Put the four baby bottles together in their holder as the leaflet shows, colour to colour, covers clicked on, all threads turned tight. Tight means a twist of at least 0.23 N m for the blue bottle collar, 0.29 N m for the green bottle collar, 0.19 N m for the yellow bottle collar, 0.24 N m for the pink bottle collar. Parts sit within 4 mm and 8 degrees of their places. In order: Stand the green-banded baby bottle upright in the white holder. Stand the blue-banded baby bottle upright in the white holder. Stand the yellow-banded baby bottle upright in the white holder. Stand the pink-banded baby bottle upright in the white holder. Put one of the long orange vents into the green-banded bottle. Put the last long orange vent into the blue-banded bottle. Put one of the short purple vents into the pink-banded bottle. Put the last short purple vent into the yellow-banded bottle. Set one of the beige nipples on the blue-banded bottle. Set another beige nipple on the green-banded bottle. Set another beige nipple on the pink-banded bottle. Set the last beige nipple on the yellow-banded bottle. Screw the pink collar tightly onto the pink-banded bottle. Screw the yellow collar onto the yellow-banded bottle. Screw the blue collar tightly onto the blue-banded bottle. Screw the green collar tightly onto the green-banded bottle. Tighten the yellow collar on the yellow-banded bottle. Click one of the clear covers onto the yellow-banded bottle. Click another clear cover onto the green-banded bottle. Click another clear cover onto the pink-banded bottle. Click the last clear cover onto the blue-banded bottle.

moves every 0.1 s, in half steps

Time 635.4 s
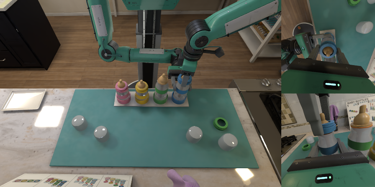C552 R545636361500503400400500500058e452633430 L545626366500600500471500404058e625525378

L499518503
L498516504498502501500
L497510502500514500500
L498508501500530500500
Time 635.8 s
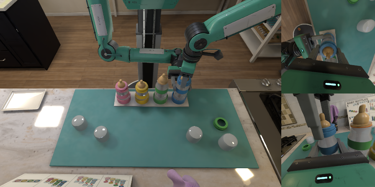C552 R544637361499503400400500501058e452633429 L545628367500600500465500406058e625528378

L498508501500560500500
L499508503500590500500e492490496
L499508503500604500500e489486495
L499508503500604500500e491490497
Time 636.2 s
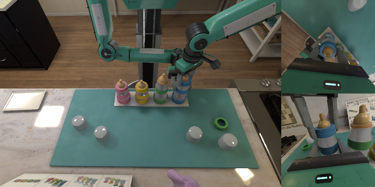C552 R545637361499503400400500501058e452632429 L545628367499600499415499448058e624525377

L499508503500606500500e491492497
L499508503500606500500e503516501
L499508503502606499500e507522500
L499506503502606499500e498508497
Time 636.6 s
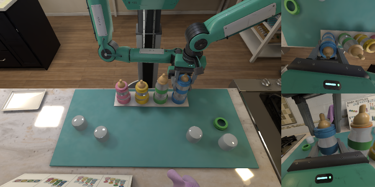C552 R545637361499504400400500501058e452633429 L545628366499600500403499523058e624526377

L499506503500606500500
L499506503499606498500
L501506502501606497500
L501506502501606497500e499510498
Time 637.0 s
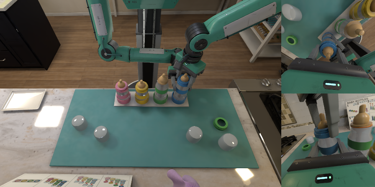C552 R545637361499504400400500501058e452632429 L545628366499600500448499585058e624525377

L502506503501604497500
L502506503499604498500
L501506502499606498500
L501506502499606498500
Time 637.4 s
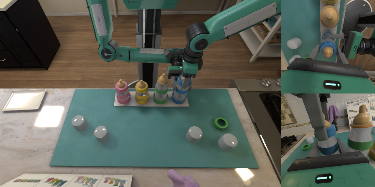C552 R545637361499503400400500501058e452633429 L545628367498600500522500598058e624525377

L501504502499606498500e500512500
L501504502499606498500
L501504502499606498500
L500504500498608497500
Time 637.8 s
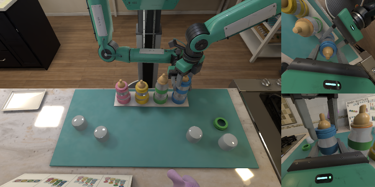C552 R545637361500503400400500500058e452633429 L545628367498600500585501553058e624526378

L500504500498606497500
L500504500499606498500
L500504500499606498500e504514499
L500504500499606498500
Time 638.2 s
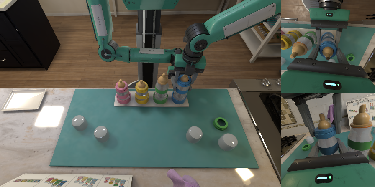C552 R545637361500504400400500501058e452633429 L545628367499600500599501487058e624526377

L501502502499606498500
L500502500499606498500
L500502500499606498500e487482495
L500502500499600498500
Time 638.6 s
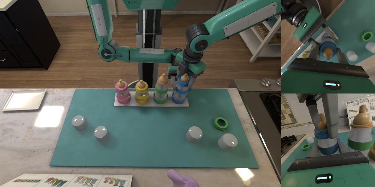C552 R545637361500504400400500500058e452633429 L545628367499600500553501415058e623524377

L498502501499566498500
hold
hold
hold
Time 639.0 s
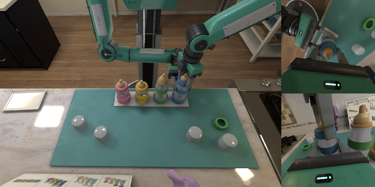C552 R545637361499503400400500501058e452633429 L545628367499600500536501407058e622523377

L498502501499502498515
hold
L499500503
hold
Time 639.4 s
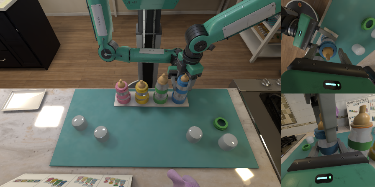C552 R545636361500503400400500500058e452633429 L545629367499600500535500406073e622523376

L499496503500492500500
L498498501500478500500
L497498502498456501500
L497498502498426501500
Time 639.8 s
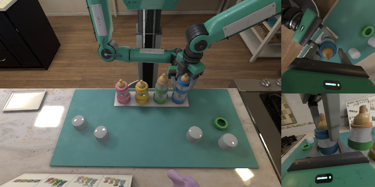C552 R545636361500503400400500500058e452633429 L545629366499600500557500418073e623524377

L498498504500406500500e503510501
L499500503500400500500
L498498501500398500500
L498498504500398500500
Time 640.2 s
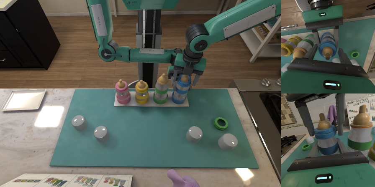C552 R545636361500503400400500500058e452633429 L545629366499600500598501479073e624527377

L498498504500398500500e503510501
L498500504500400500500
L497498502500400500500
L498498501500398500500
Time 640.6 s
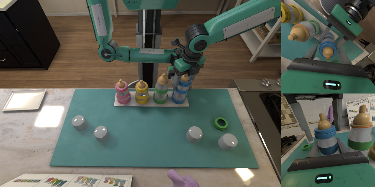C552 R545636361500503400400500500058e452633429 L545629367500600500585500552073e626530378

L498498501498400501500e507512503
L497500502498400501500
L497498502500400500500
L498498504500400500500
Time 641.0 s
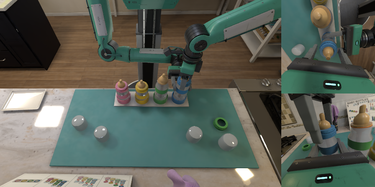C552 R545636361500503400400500500058e452632429 L545629366500600500526500597073e627533379

L499498503500398500500e508516504
L499500503500398500500
L497498502500400500500e504516502
L497498502500398500500
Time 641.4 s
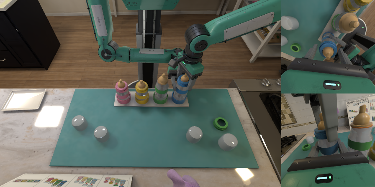C552 R545636361500503400400500500058e452633429 L545629367499600500461500592073e629537380

L497498502498398501500e504514502
L498500504500400500500
L499498503500400500500
L498498501500398500500e505516504
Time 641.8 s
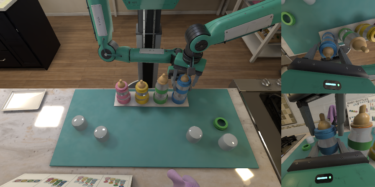C552 R545636361500503400400500500058e452633429 L545629367499600500405499530073e630540381

L497498502500398500500
L497498502499400498500
L499500503500400500500e499516503
L499500503500400500500
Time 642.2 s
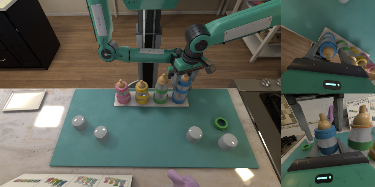C552 R545636361500503400400500500058e452633429 L545629367499600500410499456073e631544381

L497498502500418500500
L497498502500458500500
hold
hold
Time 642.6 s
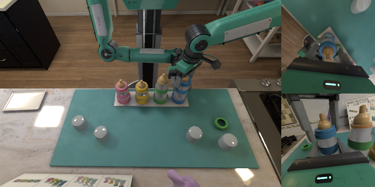C552 R545636361500503400400500500058e452633429 L545629366499600500426499432073e632546382

L498498504500500500481
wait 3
L498498501500500500494
hold
L498500501500502500500
L497500502499514498500
